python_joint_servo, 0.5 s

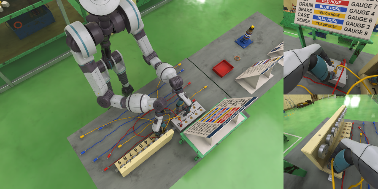R joints 35 4 -35 92 -18 -101 124, 732 -34 70, 49 23 -84, 10 -97 -21, 0, tips 22 46 153, 25 68 153, 9 54 90. L joints 19 15 -9 110 13 -69 60, 699 167 102, 28 -53 -80, -85 -53 6, 14, tips 21 -34 153, 23 -82 154, 9 -54 93. Torso joints 562. Base. Camera 1021 -468 1580, -38 30 -88, 62 78 0
right.servo_j([0.609, 0.064, -0.603, 1.612, -0.323, -1.759, 2.167])
right.gripper.move(0.000)
right.move_thumb(0.022, 0.046, 0.153)
right.move_index(0.025, 0.068, 0.153)
right.move_middle(0.009, 0.054, 0.090)
left.servo_j([0.330, 0.257, -0.149, 1.915, 0.227, -1.212, 1.041])
left.gripper.move(0.014)
left.move_thumb(0.021, -0.034, 0.153)
left.move_index(0.023, -0.082, 0.154)
left.move_middle(0.009, -0.054, 0.093)
torso.move(0.562)
base.move(0.000, 0.000, 0.000)

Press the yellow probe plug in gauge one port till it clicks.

right.servo_j([0.597, 0.080, -0.606, 1.721, -0.323, -1.843, 2.144])
right.gripper.move(0.016)
right.move_thumb(0.021, 0.034, 0.153)
right.move_index(0.023, 0.082, 0.155)
right.move_middle(0.009, 0.055, 0.093)
left.servo_j([0.332, 0.257, -0.149, 1.916, 0.227, -1.213, 1.041])
left.move_thumb(0.022, -0.033, 0.153)
left.move_index(0.023, -0.082, 0.155)
left.move_middle(0.009, -0.054, 0.092)
